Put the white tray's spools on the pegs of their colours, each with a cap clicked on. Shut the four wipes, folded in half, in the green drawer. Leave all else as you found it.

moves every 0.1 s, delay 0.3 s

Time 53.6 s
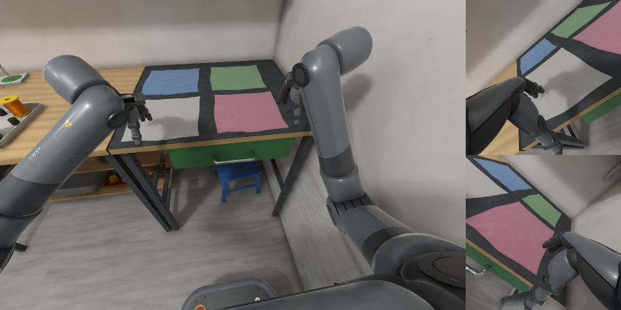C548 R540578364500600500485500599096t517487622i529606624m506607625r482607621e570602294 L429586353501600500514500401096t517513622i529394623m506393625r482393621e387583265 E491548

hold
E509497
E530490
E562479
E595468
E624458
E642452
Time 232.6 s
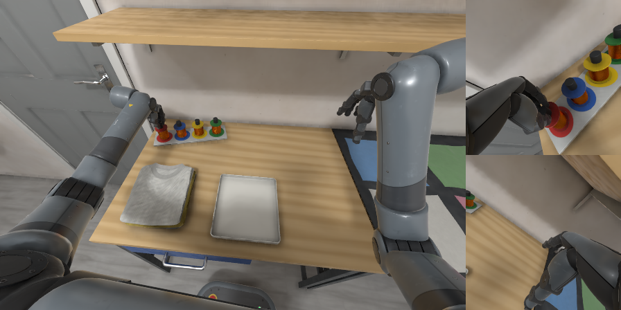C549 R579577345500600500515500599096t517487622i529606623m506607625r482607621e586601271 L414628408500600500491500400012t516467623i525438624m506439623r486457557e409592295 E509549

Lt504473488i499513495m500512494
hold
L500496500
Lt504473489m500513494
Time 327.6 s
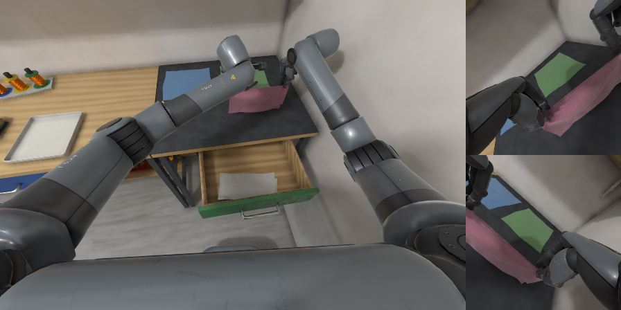C557 R549610407499600503475497597000t516534623i524548624m506546623r486543556e577587299 L500611399500600503507503400000t518461622i524447625m506454623r486457556e440575306 E497557

hold
hold
R498499493 L497500493
R495499486 L495499486501500500500
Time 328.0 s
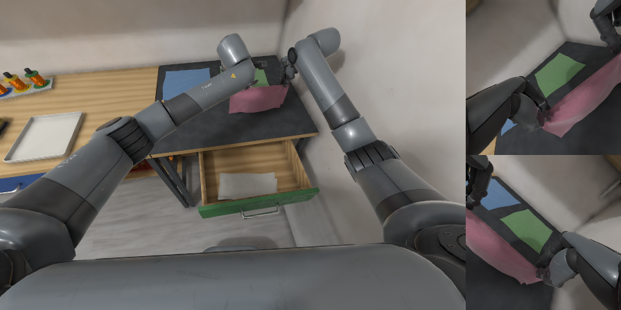C557 R549609407499600504475496597000t516534623i524548624m506546623r486543556e577587299 L500610399500600503507503400000t518461622i524447625m506454623r486457556e440575306 E497557

R492499477501500501500 L491499478502500500500
R489499472502500501500 L489499472502500500500
R489500469502500500500 L488499468502500501500
R489499469502500500500 L489499469502500501500e474512488
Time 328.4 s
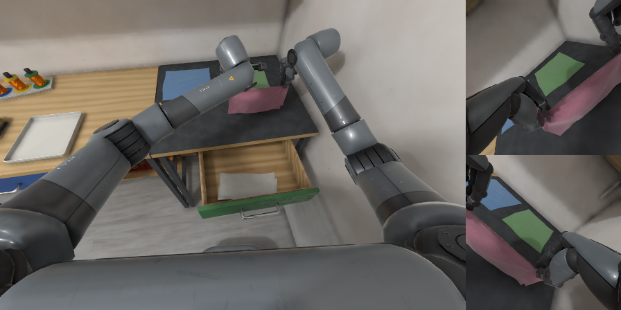C557 R549609405499600504475496597000t516534623i524548624m506546623r486543556e578589297 L499611397500600503507503400000t518461622i524447625m506454623r486457556e437577305 E497557

R489500469502500501500 L489500469502500500500e475511487
R489500469 L488500469502500500500e477511486
R488499469501499501500 L488500469502499500500
R488499468501499500500 L489500469501499501500
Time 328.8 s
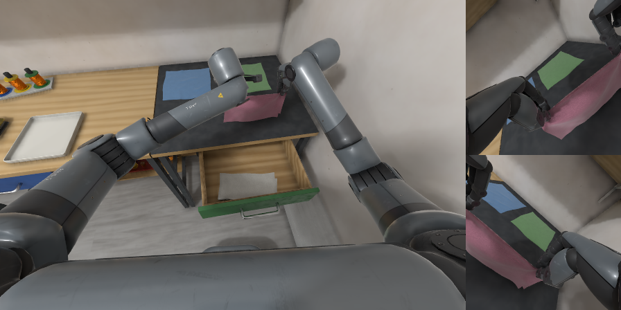C557 R544609392498600508475492597000t516534623i524548624m506546623r486543556e582597288 L495610384500600508507508401000t518461622i524447625m506454623r486457556e427583300 E497557

R488500469502500500500 L489500470501500501500
R489501469 L490501470502500501500
R489502469502500501500 L490503469502500500500
R490505469502500501500 L491505469502500500500e482507483
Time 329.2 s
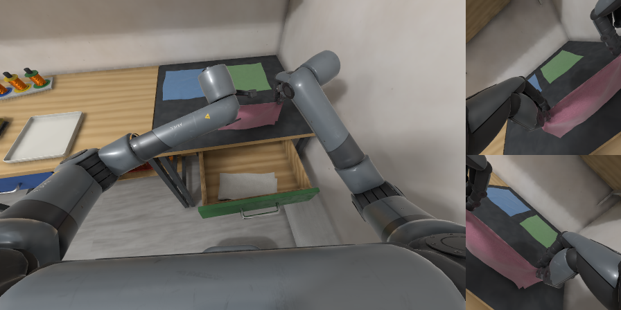C557 R538608379497599510475489596000t516534623i524548624m506546623r486543556e584603279 L490610370499599511508511401000t518461622i524447625m506454623r486457556e418588294 E497557

R493511471502499501500 L493511471502500501500
R495518474502499501500 L496518475502500501500
R498525482502500500500 L498524482502500500500
R499529489502500500500 L499529489502500500500
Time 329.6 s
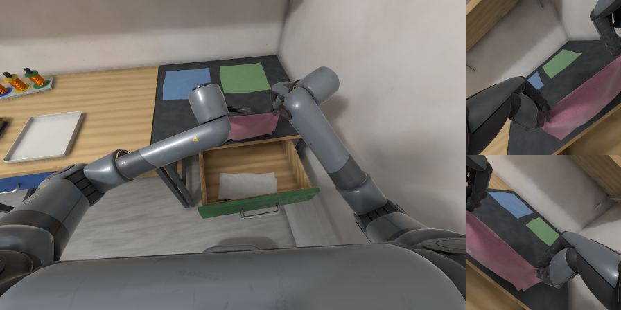C557 R534609366496599514476485596000t516534623i524548624m506546623r486543556e585608269 L485611357499599515508515401000t518461622i524447625m506454623r486457556e410592286 E497557

R499532495e503504479 L499532495502500500500
R500532498501500501500 L500532499
R500530499 L500530501501500500500
R500527500501500500500 L500526500501500500500
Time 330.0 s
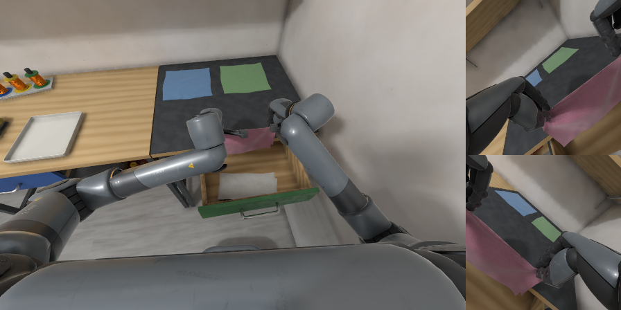C557 R532617358496598517475482595000t516534623i524548624m506546623r486543556e586612257 L484619350499598518508518402000t518461622i524447625m506454623r486457556e406596279 E497557

R500521500501500500500 L500521500501500500500e499502496
R500514499 L500514500501500500500
R500508499501500500500 L500507500
hold
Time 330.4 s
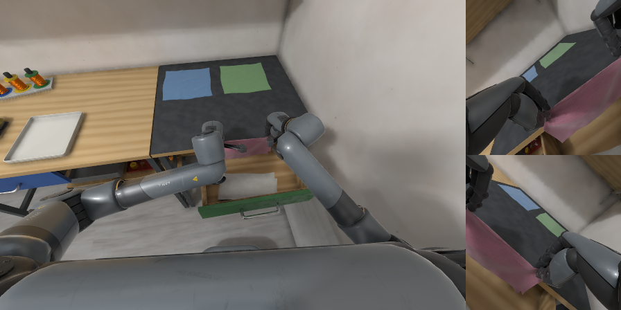C557 R532632357495598518475481595000t515535623i524548624m506546623r486543556e586613251 L484634349498598520508520402000t518461622i524447625m506454623r486457556e406599275 E497557

hold
L500500500
hold
hold
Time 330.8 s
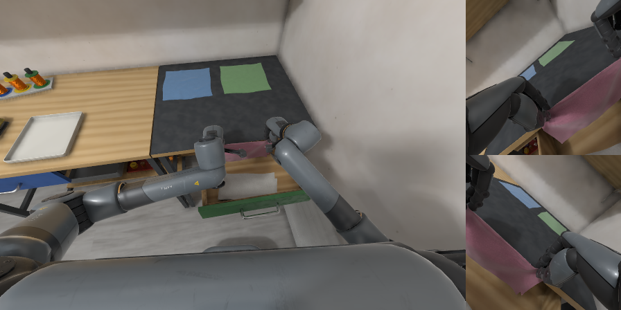C557 R532636357495598520475480595000t515535623i524548624m506546623r486543556e585614249 L484638349498598521508521402000t518461622i524447625m506454623r486457556e406600274 E497557

hold
hold
hold
hold
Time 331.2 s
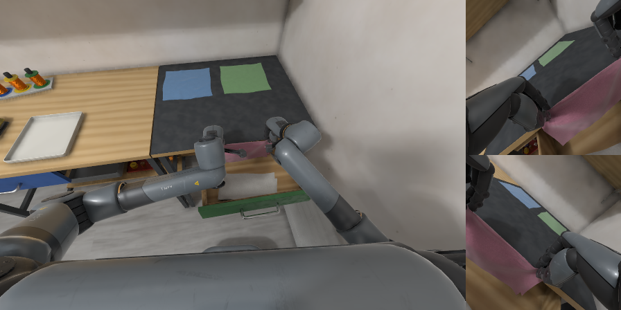C557 R532636357495598520475480595000t515535623i524548624m506546623r486543556e585614249 L484638349498598520508521402000t518461622i524447625m506454623r486457556e406600274 E497557

R501502499 L500502499
R501505498 L500505498
R501508497 L501508496
R501510495 L501510495
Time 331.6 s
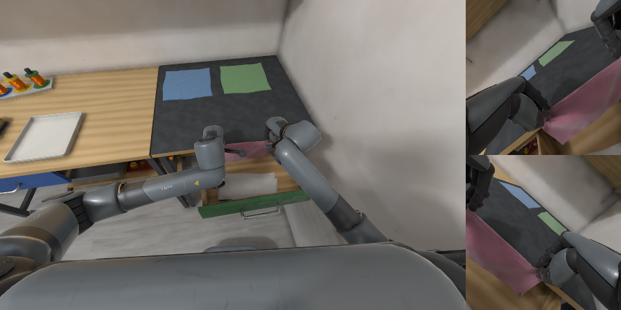C557 R532636357495598520475480595000t515535623i524548624m506546623r486543556e585614249 L484638349498598520508521402000t518461622i524447625m506454623r486457556e406600274 E497557

R502512494 L501511494
R502511493 L501511493
R501510493499500500500 L502510493499500499500
R501509492498500500500 L502509492498500499500
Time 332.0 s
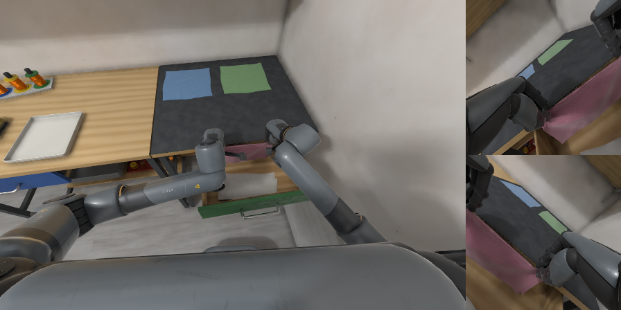C557 R533639356495598520475480595000t515535623i524548624m506546623r486543556e585614247 L484641347498598520508521402000t518461622i524447625m506454623r486457556e406601273 E497557

R502508491498500499500 L502508491498500500500
R502508491498500499500 L502507491498500500500
R502508491498500499500 L502508491498500500500
R502508491498500499500 L501509491497500500500
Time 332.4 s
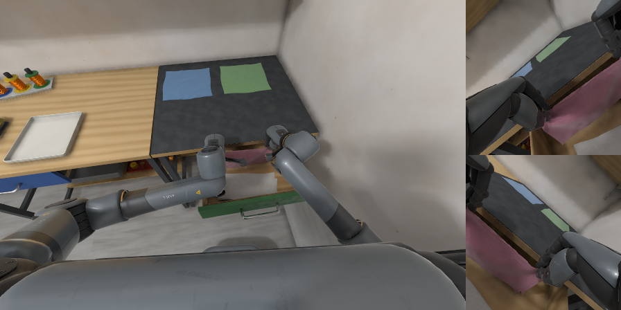C557 R533643353495598518475481595000t515535623i524548624m506546623r486543556e585614243 L485645344499598519508519402000t518461622i524447625m506454623r486457556e406602271 E497557

R502508491497500499500 L501509492496500500500
R501509491495500499500 L501508492496500499500e499500500
R501509492495500499500 L501508492496500499500
R501508492496500499500 L501508492495500500500
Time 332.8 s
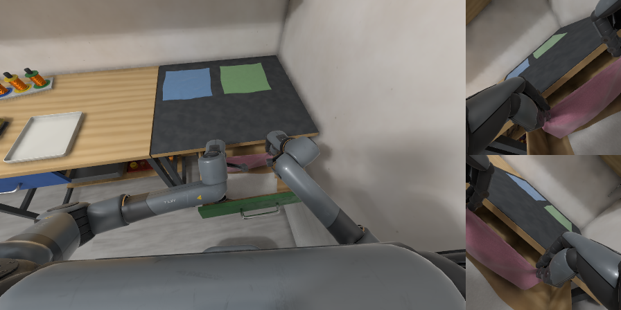C557 R534647349496599516475484596000t515535623i524548624m506546623r486543556e586614240 L486649340499599516508516402000t518461622i524447625m506454623r486457556e406604269 E497557

R502508492496500499500 L502508492495500500500
R502508492496500499500 L502508492496500500500
R501508492496500499500 L501508492496500500500
R501507493496500499500 L501508493496500500500
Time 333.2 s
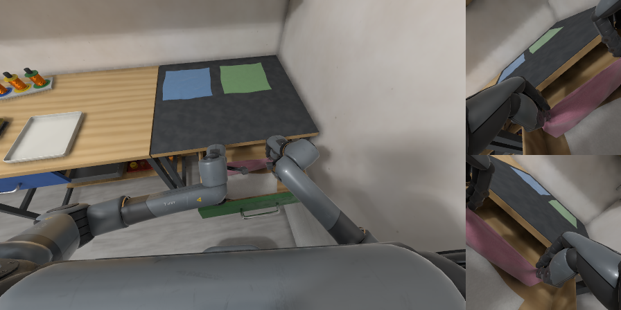C557 R535651345498600509475491596000t515535623i524548624m506546623r486543556e586614239 L486652336500600509508509401000t518461622i524447625m506454623r486457556e406604268 E497557

R501505495497500499500 L501506495
R500504496 L501504496498501499500
R500502498499500500500
L500500499500500500500
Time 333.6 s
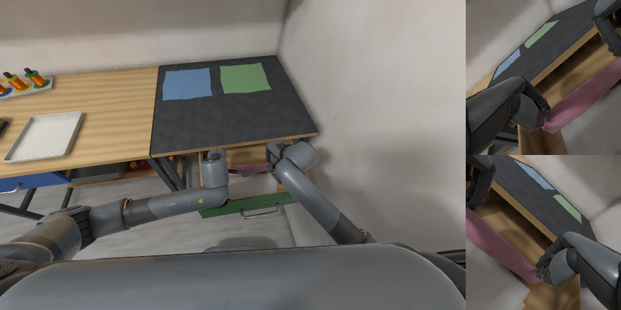C557 R535654342499600503475497597000t515535623i524548624m506546623r486543556e587614239 L487656333500600503508503400000t518461622i524447625m506454623r486457556e407605268 E497557

hold
hold
hold
R500501499 L500501499499500500500
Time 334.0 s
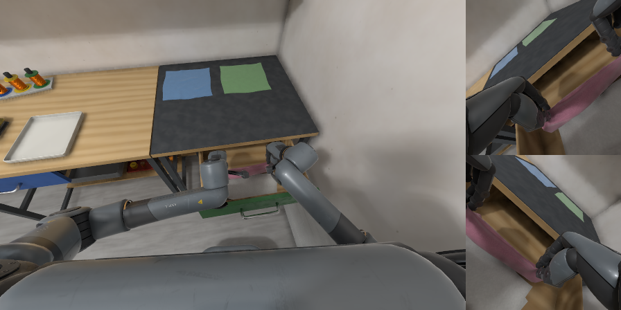C557 R535655341499600502475498597000t515535623i524548624m506546623r486543556e587614238 L487657332500600502507502400000t518461622i524447625m506454623r486457556e407605267 E497557

R500503497499500499500 L500503498498500500500
R501504496498500499500 L500504497498500500500
R501504496497500500500 L501504496498500500500
R501504496497500500500 L501504496497500500500
R501504496498500499500 L501503496
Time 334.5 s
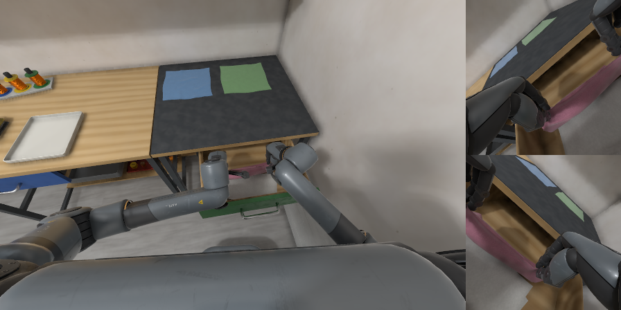C557 R535656340500600501475499597000t515535623i524548624m506546623r486543556e587614238 L487657331500600501508501400000t518461622i524447625m506454623r486457556e407605267 E497557

R501504496498500499500 L500503497498500500500
R501504496498500499500 L500504496497500499500
R501504496497500499500 L501504496
R501504496 L501504496498500500500
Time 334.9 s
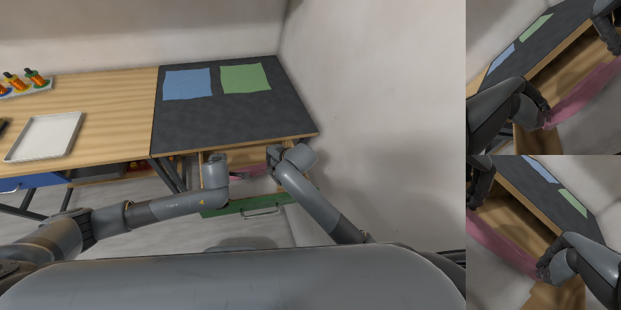C557 R536657338500600497475503597000t515535623i524548624m506546623r486543556e587614238 L488659330500600497508497400000t518461622i524447625m506454623r486457556e408606267 E497557

R500504497498500500500 L501504496497500500500
R500504496498500499500 L500504496497500500500
R500504496497500499500 L500504497498500500500
R501504496 L500504497498500500500
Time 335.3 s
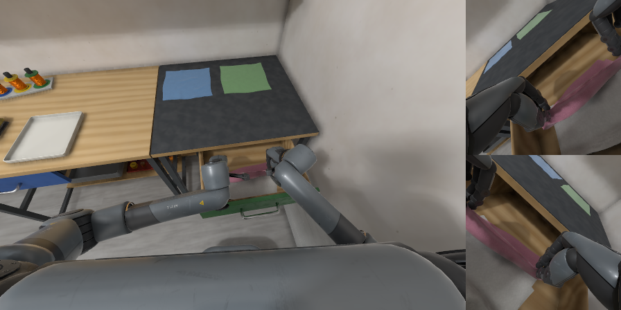C557 R536659337502600494475506597000t515535623i524548624m506546623r486543556e587614238 L488660328501600495508495400000t518461622i524447625m506454623r486457556e408606266 E497557

R501504496498500500500 L501504496497500500500
R501504496497500499500 L501504496497500500500
R501504496 L501504497498500500500
R500504497498499499500 L500504497498500500500e499498502
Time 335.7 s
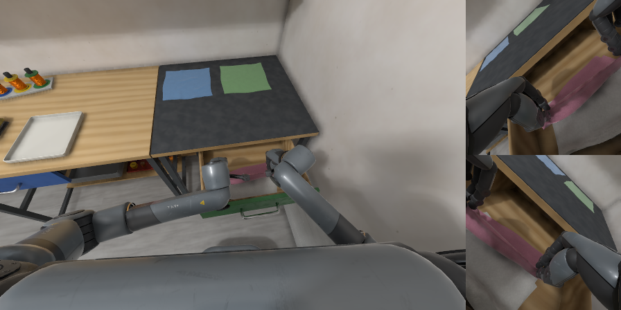C557 R536661335502600491475510596000t516535623i524548624m506546623r486543556e587614238 L488662326501600490508490401000t518461622i524447625m506455623r486457556e409607266 E497557

R500504496497499499500 L500504496497500500500
R501504496497500499500 L500503496497500500500
R501504497497500499500 L501504496497500499500
R501504497497500500500 L501504496497500499500
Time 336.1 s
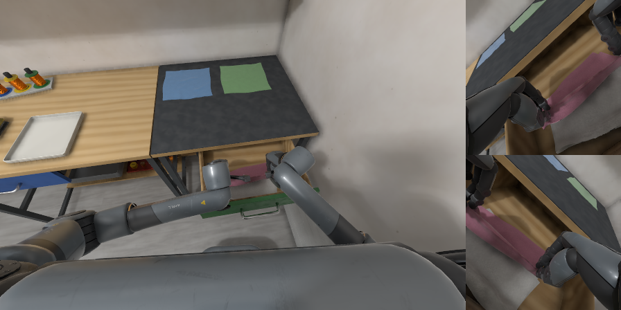C557 R537663333504599487475513596000t516535623i524548624m506546623r486543556e587614238 L488664325501599487508487401000t518461622i524447625m506455623r486457556e409607266 E497557

R501503497498500500500 L500504497497500500500
R501504496498500499500 L500504497498500500500
R501504496498500499500 L501504497498500500500
R501504496498500500500 L501504496498500500500
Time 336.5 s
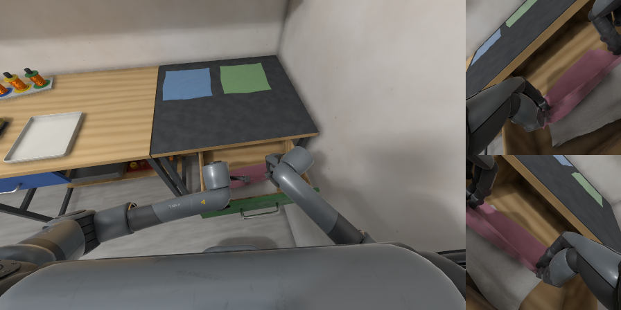C557 R537665331505598483475518595000t516535623i524548624m506546623r486543556e587614239 L489666323502598482508482402000t518461622i524447625m506455623r486457556e409607266 E497557

R501504496498500500500 L501504496498500500500
R500504497498500499500 L501505496498500500500
R500504497498500499500 L500504497498500500500
R501504497498500499500 L500504497498500500500
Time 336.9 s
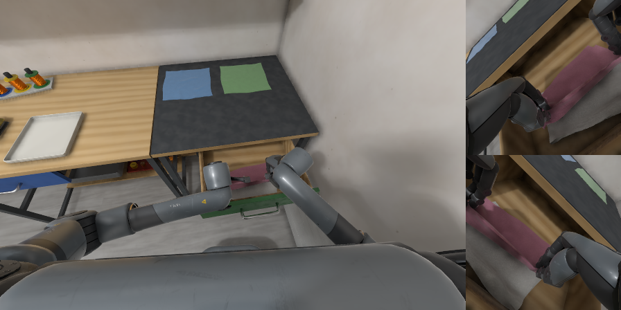C557 R537666330505598480475521595000t516535623i524548624m506546623r486543556e587614239 L489668321502598479508479403000t518461622i524447625m506455623r486457556e410607266 E497557

R501505496498500500500 L500504496498500500500
R501505496498500500500 L501504496498500500500
R501504496498500499500 L501504496497500500500
R500504497498500499500 L500504497
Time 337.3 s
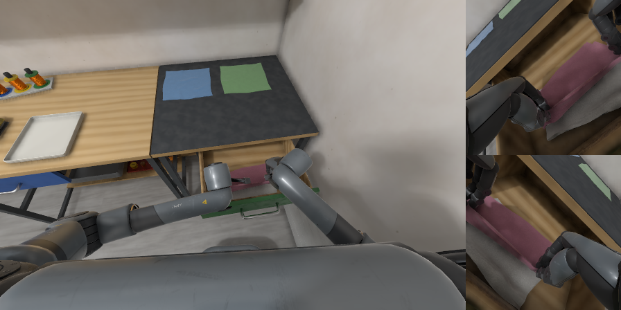C557 R538668328506597477476524594000t516535623i524548624m506546623r486543556e587614239 L489670320502597476508476403000t518461622i524447625m506455623r486457556e410608265 E497557

R500503498498500500500 L500503498498500499500
L500502499
L500501500500500500500
L500500500
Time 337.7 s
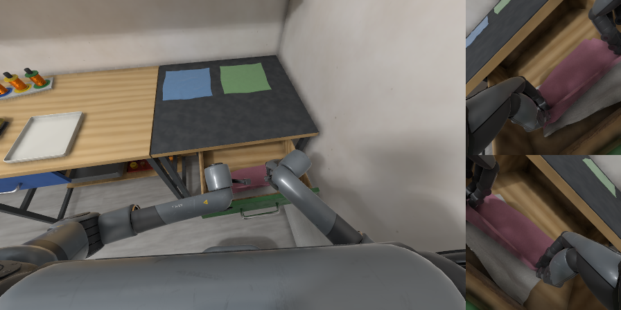C557 R538670326507596474476527593000t516535623i524548624m506546623r486543556e587614239 L490671318502596473508473404000t518461622i524447625m506455623r486457556e411608265 E497557

hold
hold
R500498500 L500498500
R500497500 L500497500
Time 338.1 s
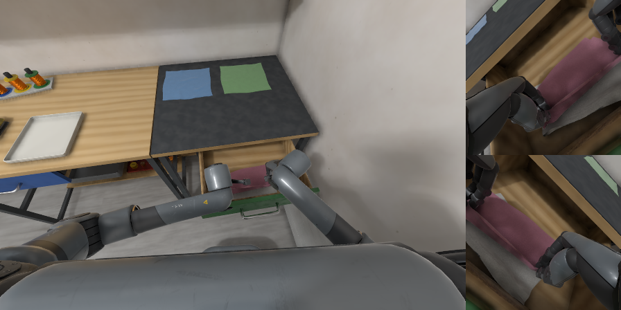C557 R538670326507596473476528593000t516535623i524548624m506546623r486543556e587614239 L490672318502596472508472404000t518461622i524447625m506455623r486457556e411608265 E497557

R500497500 L499497501
R500498500t505530487i499484492 L499498501t502475489i499515493m500512493
Rt504521492i499493496m500496496r500499503 Lt501484493i499508496m500503496r500501503
Rt502504498i501508501m500511500r500497506 L500499500t499500499i501495499m500489500r500501505
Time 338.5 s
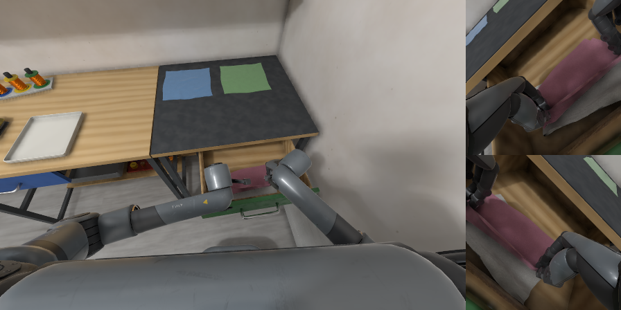C557 R538670326507596473476527593000t516535623i524548624m506546623r486543556e587614239 L490671318502596472508472404000t518461622i524447625m506455623r486457556e411608265 E497557

Rt501493501i501516501m500518502r500499506 Lt499510501i501488500m500479502r500503508
Rt501490501i501516501m500518501r500499506 Lt498514502i501487500m500482501r500502508
Ri501513500r500500506 Lm500487501r500501505
Rt500495501i501505500m500505500 Lt499505501i500496500m500496500r500500503
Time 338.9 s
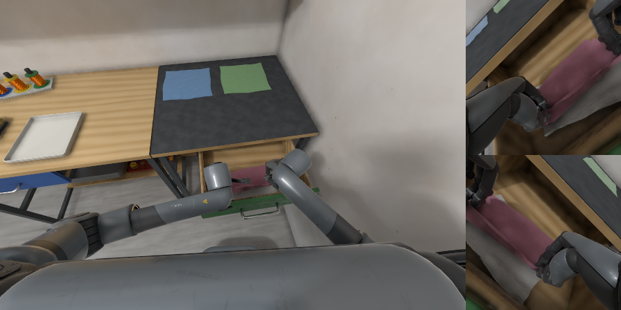C557 R538669326507596473476527593000t516537622i524552625m506552623r487540560e587614239 L490671318502596472508472404000t518460621i524444624m506449623r487458560e411608265 E497557

Rt500499500m500501500r500500502
Li500501500m500501500
Rm500499500
hold
